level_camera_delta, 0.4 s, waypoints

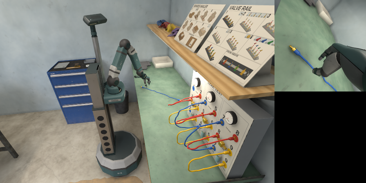R 75 844 1531, 14 99 -8, 60 -2 80, 21, tips 15 21 124, 15 72 125, 7 44 74. Base. Camera 909, -3 52 86, 100 6 0

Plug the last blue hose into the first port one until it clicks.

R612477378486513479500t500500500i500500500m500500500 B500500500
